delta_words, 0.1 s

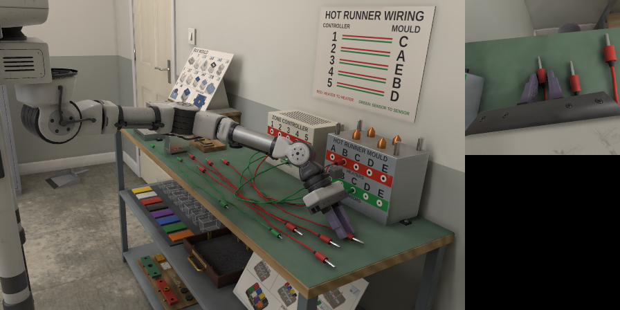R 294 490 877, 47 72 -52, -75 1 -66, 21. Base. Camera 505, 1 32 95, 100 -3 0

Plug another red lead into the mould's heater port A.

R right 0 close 21
